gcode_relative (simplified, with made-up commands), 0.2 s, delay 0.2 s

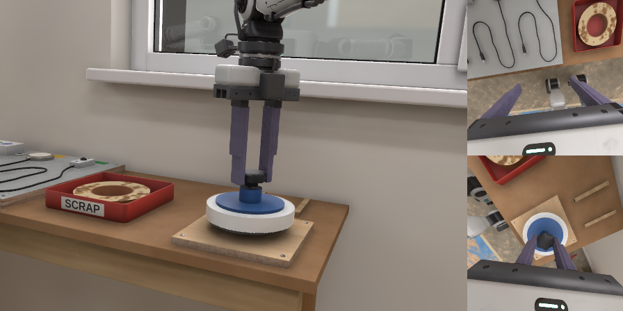R 466 -317 101, 0 0 -100, 81 -58 0, 41. L 341 185 181, 0 0 -100, 0 -100 0, 128. Base. Camera -161 -528 253, 92 36 -18, 37 -93 6

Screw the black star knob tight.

T1 G91 G1 X0.0 Y0.0 Z0.0 A0.0 B0.0 C0.0 S57.0
